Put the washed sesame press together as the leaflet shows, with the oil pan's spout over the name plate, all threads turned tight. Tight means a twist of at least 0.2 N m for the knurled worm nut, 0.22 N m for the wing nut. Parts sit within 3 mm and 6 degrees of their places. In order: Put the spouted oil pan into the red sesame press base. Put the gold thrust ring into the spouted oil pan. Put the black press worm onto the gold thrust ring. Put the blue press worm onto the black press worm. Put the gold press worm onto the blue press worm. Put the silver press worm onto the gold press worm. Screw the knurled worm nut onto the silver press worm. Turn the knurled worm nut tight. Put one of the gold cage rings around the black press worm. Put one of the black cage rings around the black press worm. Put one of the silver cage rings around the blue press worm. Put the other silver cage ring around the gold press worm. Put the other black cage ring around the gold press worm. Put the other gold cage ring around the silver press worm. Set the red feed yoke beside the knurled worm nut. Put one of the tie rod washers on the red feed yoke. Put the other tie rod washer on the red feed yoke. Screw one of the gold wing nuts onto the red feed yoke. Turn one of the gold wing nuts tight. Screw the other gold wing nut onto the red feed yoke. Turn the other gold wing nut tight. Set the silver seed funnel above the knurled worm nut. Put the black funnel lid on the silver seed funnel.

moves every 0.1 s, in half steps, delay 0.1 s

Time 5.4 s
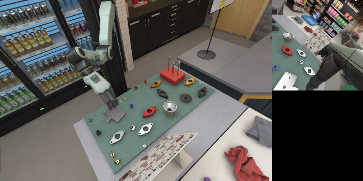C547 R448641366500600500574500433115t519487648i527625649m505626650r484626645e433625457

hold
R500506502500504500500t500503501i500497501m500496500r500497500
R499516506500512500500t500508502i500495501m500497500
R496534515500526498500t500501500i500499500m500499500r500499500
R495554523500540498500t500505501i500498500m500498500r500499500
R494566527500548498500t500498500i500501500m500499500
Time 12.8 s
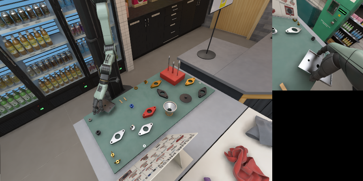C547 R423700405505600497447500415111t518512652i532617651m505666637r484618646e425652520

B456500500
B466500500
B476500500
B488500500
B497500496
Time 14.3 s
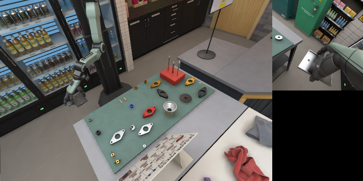C547 R362700422504600496426500433111t518512652i532617651m505666637r484618646e396652532

B500500443
B500500449
B500500455
R502494500 B500500463
B500500473
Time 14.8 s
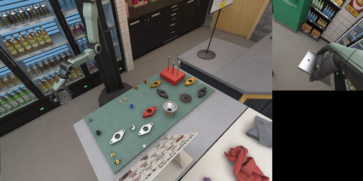C547 R330700431503600495413500450111t518512652i532617651m505666637r484618646e387652532

B500500483
R504496499 B501500493
B506500499
B516500501
R502498498500498502500 B527500501
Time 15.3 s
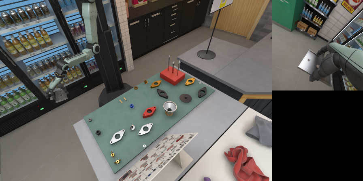C547 R322700434503600495410500456111t518512652i532617651m505666637r484618646e384652531

B537500500
B545500500
B551500500
B554500500
B556500499
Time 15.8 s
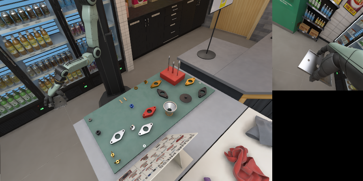C547 R328700414502600495411500455111t518512652i532617651m505666637r484618646e391653511

B555500499
B551500499
B545500499
B537500500
B528500500
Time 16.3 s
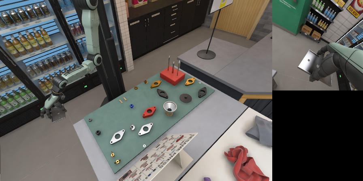C547 R336700386502600495411500455111t518512652i532617651m505666637r484618646e399652483

B517500500
hold
hold
R501492506 B500500500
R513490506500494500500
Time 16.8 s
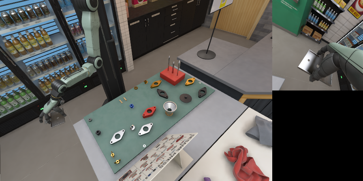C547 R338700378502600495411500455111t518512652i532617651m505666637r484618646e401652475

R531490508500486500500
R555484517500476502500
R574474528500468502500
R588470537500462500500
R594470536500460500500
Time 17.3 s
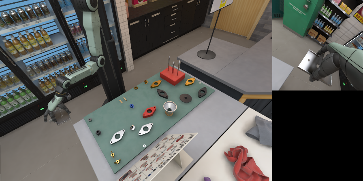C547 R350697382502600496420499440111t518512652i532617651m505666637r484618646e406655483

R593470534502460500500
R593472532502458498500
R593472532502458498500
R594470536502458498500
R596470536500458498500
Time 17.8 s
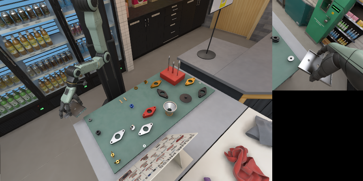C547 R376690392504600498449500414111t518512652i532617651m505666637r484618646e413657499

R595472534500458498500
R593472534502458498500
R593472534502458498500
R593470534502460498500
R595470534502460498500
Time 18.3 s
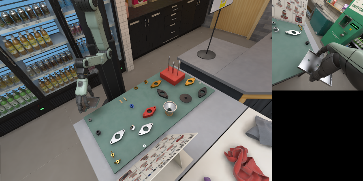C547 R402682401504600500487500401111t518512652i532617651m505666637r484618646e416656511

R595470534500458498500
R595472534502458498500
R595472534502458498500
R595470534502458498500
R595470534502458498500
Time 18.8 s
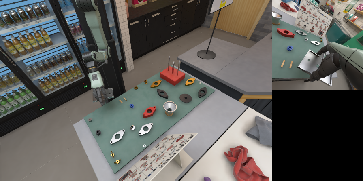C547 R428675411504600502526501403111t518512652i532617651m505666637r484618646e414656515

R595470532500458498500
R595470534501458496500
R595470534502458498500
R595470534502458498500
R595472534502460498500
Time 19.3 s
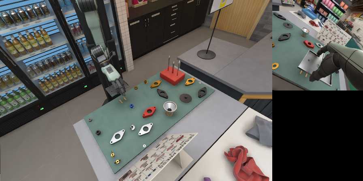C547 R454668421502600504562502421111t518512652i532617651m505666637r484618646e411656509

R595470534502460498500
R595470534501458496500
R595470534501458496500
R595470534502458498500
R597470533500458498500
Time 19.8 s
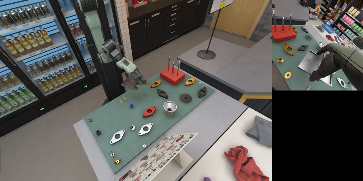C547 R480661430500600506587503451111t518512652i532617651m505666637r484618646e417656495

R597470533502458498500
R596470536502456498500
R594472538502454498500
R592476542502454498500
R591478548501456496500
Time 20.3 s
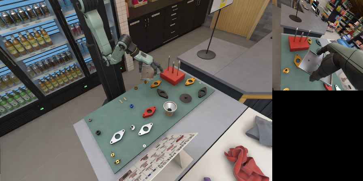C547 R506654440497600506600503491111t518512652i532617651m505666637r484618646e433653481

R590480553501460496500
R586484557502464498500
R583490564502464498500
R582492568502462498500
R580494568502460498500
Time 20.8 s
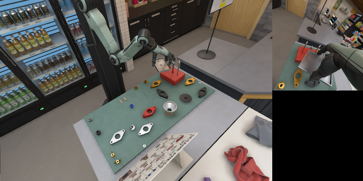C547 R530651455495600506595503530111t518512652i532617651m505666637r484618646e450647476

R578494568501460496500
R575494567501462496500
R569494561500464498500
R550494546500474498500
R532494530502484498500
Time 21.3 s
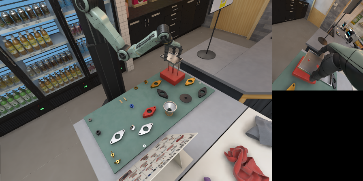C547 R551651473493600504578503563111t518512652i532617651m505666637r484618646e467638477

R514494512
hold
hold
hold
R500496502500500498500
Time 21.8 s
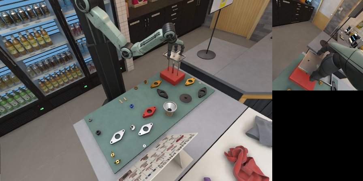C547 R555651477493600504573502568111t518512652i532617651m505666637r484618646e471636478

hold
hold
hold
hold
hold
R498494500
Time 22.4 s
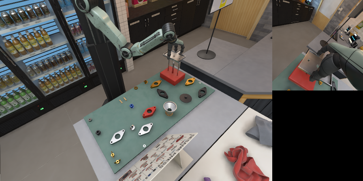C547 R556651477494600504573502568111t518512652i532617651m505666637r484618646e471636478

hold
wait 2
R500498500500500498500
R500500500
R500502500500502498500
R500504500497504496500
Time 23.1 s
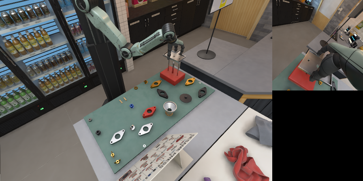C547 R556651477494600503573502568111t518512652i532617651m505666637r484618646e471636478

R498504502497506496500
R498504502498506498500
R498504502498504498500
R500504502498504498500
R500504500
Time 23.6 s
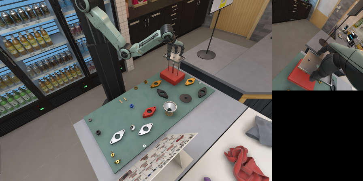C547 R556653478496600501577502564111t518512652i533617651m505666637r484618646e468638480

R500504500
R498506500
R498506500
R498508500
R498512500
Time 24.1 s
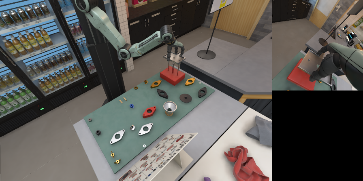C547 R556655478497600501577502564111t518512652i532617651m505666637r484618646e468639480

R500496500500500500500
R500496500
hold
hold
hold
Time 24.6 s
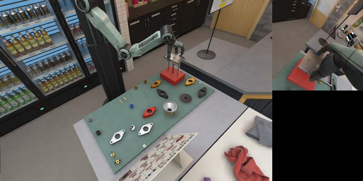C547 R556655478496600501577502564111t518512652i533617651m505666637r484618646e468639480

hold
R498488498
R497478496
R497472496
R498472498
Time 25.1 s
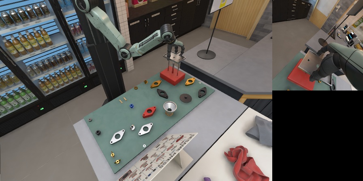C547 R556652477496600501577502564111t518512652i533617651m505666637r484618646e468638480

R500480498
hold
hold
hold
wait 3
R498498500
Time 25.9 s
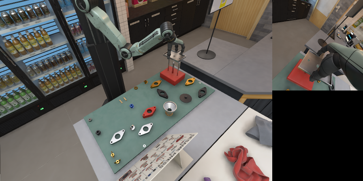C547 R556650477496600501577502564111t518512652i533617651m505666637r484618646e469637479

R500500502
R500500502
R500502502
R501504504
R501506504
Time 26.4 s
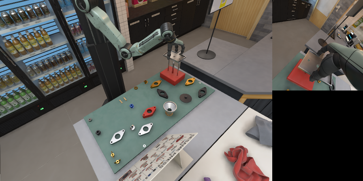C547 R556651477496600501577502564111t518512652i533617651m505666637r484618646e469638479

R503506504
R502506502
R500504502
R500506502500502500500
R500506502
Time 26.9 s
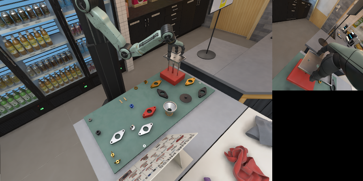C547 R557654478496600501577502563111t518512652i533617651m505666637r484618646e468638480

R498506500
R498506500
R498504500
R498500500
R498498500
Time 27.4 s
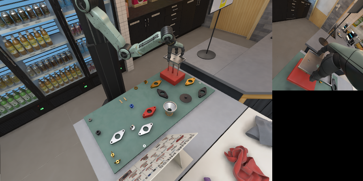C547 R557657478496600501578503563111t518512652i533617651m505666637r484618646e467639481

hold
hold
hold
R500504500
R500516500
R498536500
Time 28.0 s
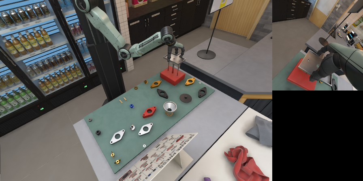C547 R557658478496600501578503563111t518512652i533617651m505666637r484618646e467639481

R498550500
R498560500
R498562500
R500562500
R498562500
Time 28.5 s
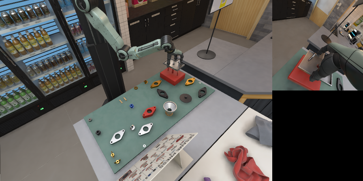C547 R557673478495600501578503563111t518512652i533617651m505666637r484618646e462642482

R498554500
R498542500
R498528500
R498516500
R500504500
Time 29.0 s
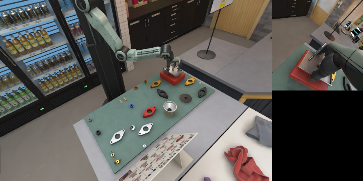C547 R557687478495600501578503563111t518512652i533617651m505666637r484618646e459644484

R500496500500500498500
hold
hold
Rt499501500i500501500r500506500
Rt499468492i500498501r500507500
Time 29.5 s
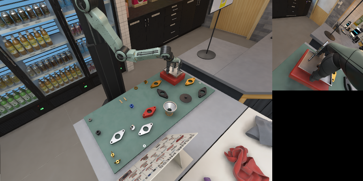C547 R557688478496600501578502563111t518512652i533617651m505666637r484618646e459644484

Rt501465491i499495502r500508499
R498504500t500467490i498501500r500502499
R498506500t499496499i497505499r500499500
Rt499509503i497507498r500497500
Rt499512504i497505498
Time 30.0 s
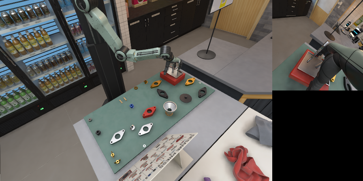C547 R557688478496600501578502563115t517480645i530619651m505666637r484625646e459645484

Rt500507502
hold
Rt500502501
hold
hold
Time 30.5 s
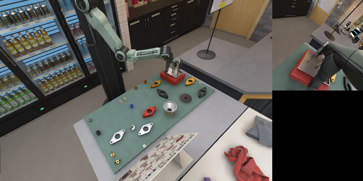C547 R557688478496600501578502563115t517489648i528622650m505666637r484623646e459645484

R500486500t503499500i500502500m500471512r500502500
R500470500t503497499i500503499m500461513r500503500
R500446500m500467509
R500426500
R500412500
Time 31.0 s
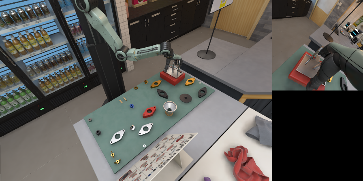C547 R557679478497600501578502563115t519488647i528625649m505628650r484626646e460644483

R500408500
R500410500
R500418500
R500440500
R500464500
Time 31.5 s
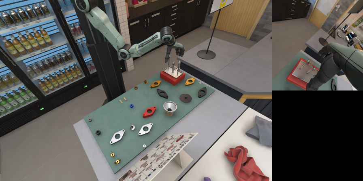C547 R557656478497600501578502563115t519487647i528625649m505626650r484626646e467640481

R500484500
hold
R500498500
hold
hold
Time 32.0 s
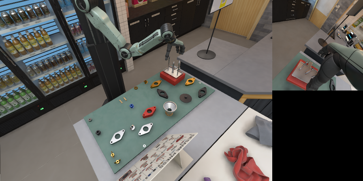C547 R557652478496600501578502563115t519487647i528625649m505626650r484626646e469638480

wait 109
Ri499500500m500495500
Ri496500500m500472496r499482501
Ri494500500m501440475r500449490
Ri494500500m502440453r502427456
Rm502463451r503447438
Ri498499500m502487471r502479450
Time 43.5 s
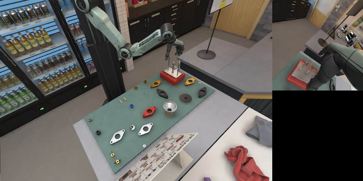C547 R557652478496600501578502563090t519487647i522626648m506566623r484569631e469638480

hold
Rm500498493r500500493
hold
hold
R487500496t500508502i500496501
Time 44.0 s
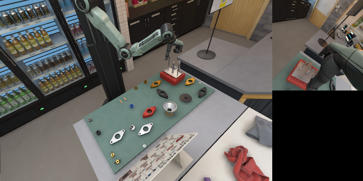C547 R557652478496600501578502563081t520487647i520622649m508552590r486548580e469638480

R470500488500504500500t500512502i500493501
R443502479500508500500t500514501i500491500
R422504472500510498500t500512500i500494499
R409512470500512498500t500509499
R405520468500512500500t500508499i500496499
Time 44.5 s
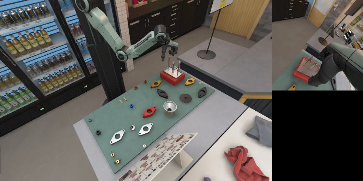C547 R545653474498600501581501559059t520503649i520610651m508552589r486548580e460643480

R407530468500510502500t500509495i499493500
R411540469500512502500t501510487i500491495
R415550471500512500500t502511482i500490489
R417558471498512500500t501506487i501490485
R422562472498512500500t501506493i502491486
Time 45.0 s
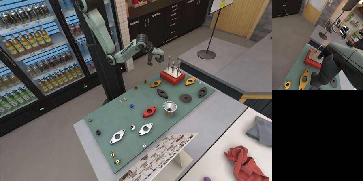C547 R520662465499600502587500549036t521520636i520597645m508552589r486548580e437653485

R426564474500510500500t501506497i502491491
R428566475500510500500t501508498i500497501m500500499r500500499
R428568475498510500500t500498499i500502499m500501500r500501500
R426568476498510500500t500499500i500500498
R426566476498510500500t500499500m500500501r500500501
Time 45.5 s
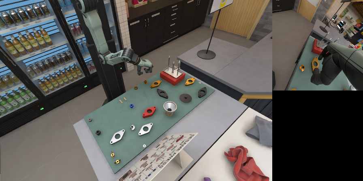C547 R499680458501600502592499540023t522528628i522588633m508552589r486548579e417656497

R430562475498510500500t500501500
R437556478498508500500t500508498i501491497m500500498r500500498
R453544484498506502500t500501500i500499500m501500500r501500500
R470528490498504502500t500503500i500498500m500500499r500500499
R487512494t500497501i499503502m500500501r500500501
